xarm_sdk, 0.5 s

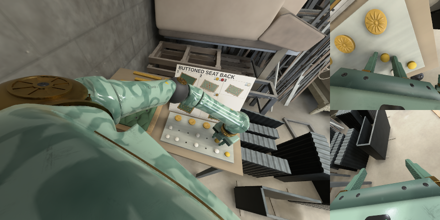R 77 -501 655, 64 -37 -68, -65 -74 -21, 110. L 450 -16 880, 0 0 -100, -31 -95 0, 40. Base. Head 43 54. Camera 86 49 1481, 43 40 -81, 68 -73 0
right.set_servo_cartesian([77.2, -500.6, 655.1, -163.1, -45.1, -53.4])
right.set_gripper_position(850)
left.set_servo_cartesian([449.6, -16.2, 879.7, -179.8, 0.1, -17.8])
left.set_gripper_position(310)
base.move(0.0, 0.0, 0.0)
head.move(42.8, 54.4)

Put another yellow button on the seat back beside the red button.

right.set_servo_cartesian([77.3, -500.6, 655.0, -163.1, -45.1, -53.4])
left.set_servo_cartesian([448.8, -16.0, 881.9, -179.8, 0.1, -17.8])
left.set_gripper_position(1)
base.move(0.0, 0.1, 0.0)
